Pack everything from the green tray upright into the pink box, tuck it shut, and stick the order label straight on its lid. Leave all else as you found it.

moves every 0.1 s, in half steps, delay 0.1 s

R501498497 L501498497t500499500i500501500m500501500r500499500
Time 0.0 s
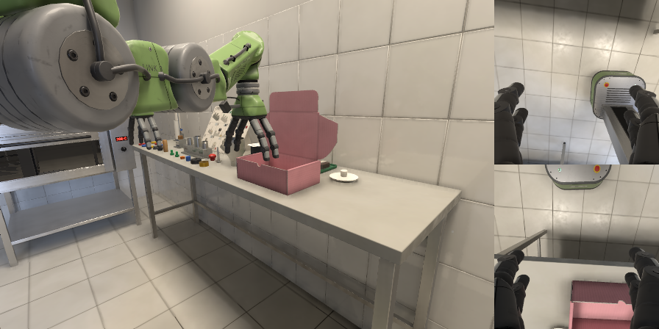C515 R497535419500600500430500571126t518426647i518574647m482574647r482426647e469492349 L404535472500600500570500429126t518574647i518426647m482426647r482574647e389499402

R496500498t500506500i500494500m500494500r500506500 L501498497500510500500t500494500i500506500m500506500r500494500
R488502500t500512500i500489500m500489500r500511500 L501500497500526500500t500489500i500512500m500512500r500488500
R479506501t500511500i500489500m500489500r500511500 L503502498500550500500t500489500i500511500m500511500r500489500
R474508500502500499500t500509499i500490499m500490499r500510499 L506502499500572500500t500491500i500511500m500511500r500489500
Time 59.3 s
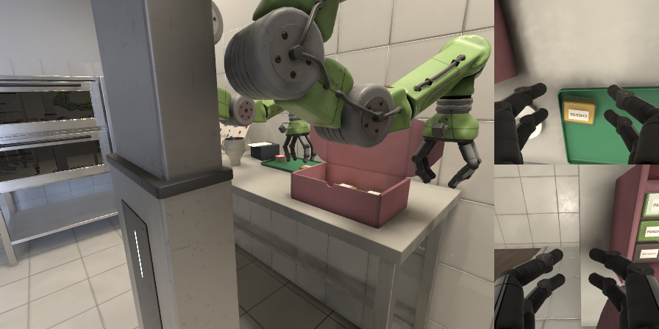C515 R607549388503600502437500577032t518476646i518524646m482524647r482476646e538508355 L551560496507599487446514583075t518546646i518454647m482454646r482546647e491508451

L541518523
L515520508
L501510502503500497500
Le504534502
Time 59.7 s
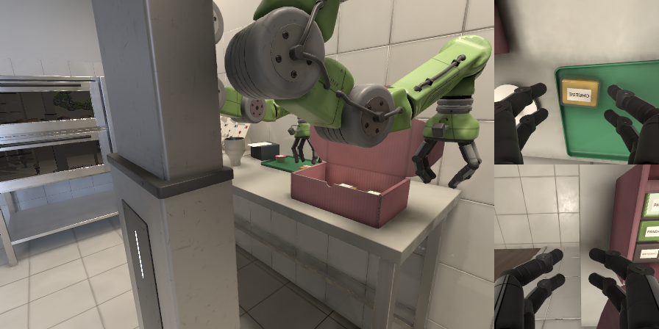C515 R607549388503600503437500577032t518476646i518524646m482524647r482476646e538508354 L556563499507599488447514583075t518546646i518454647m482454646r482546647e495508454

L500500500
hold
hold
L499514498t500495500i500505500m500505500r500495500
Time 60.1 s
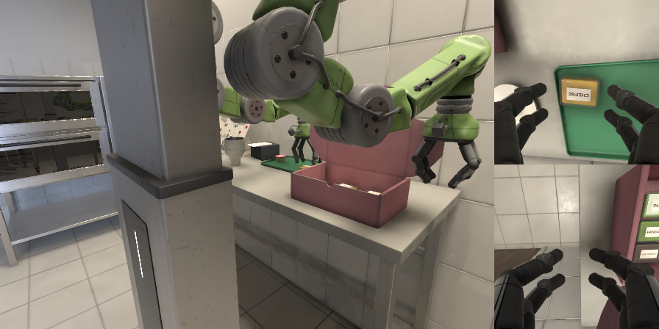C515 R607549388502600502437500577032t518476646i518524646m482524647r482476646e538508355 L557564499508599488447514584075t518546646i518454647m482454646r482546647e495508454

L499528498
L496534498t500495500i500505500m500505500r500495500
L497528500t500495500i500505500m500505500r500495500
L499518498t500495500i500505500m500505500r500495500
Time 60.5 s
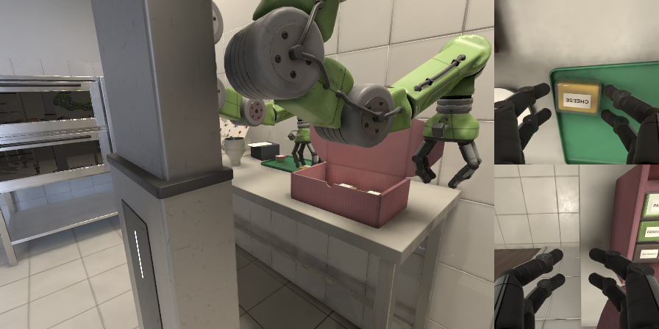C515 R607549388503600503437500577032t518476646i518524646m482524647r482476646e538508355 L556570499507599488447514583063t518540646i518460647m482459646r482540647e495510454

L499508498t500495500i500505500m500505500r500495500
L499502498t500501500i500501500m500505500r500495500
Lt500498500i500504500
Lt500493499i500510498m500509499r500491498
Lt500489499i500515498m500514498r500486498
L499496498
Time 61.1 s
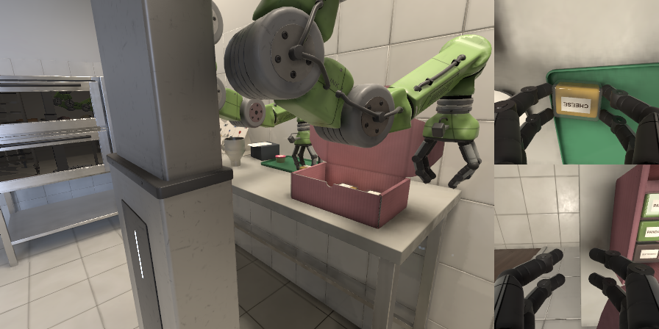C515 R607549388503600503437500577032t518476646i518524646m482524647r482476646e538508355 L557571499508599488447514584058t518537646i518463647m482463646r482537646e495511454

L499476498i500514498
L492452497
L468440488
L440440473500498500500
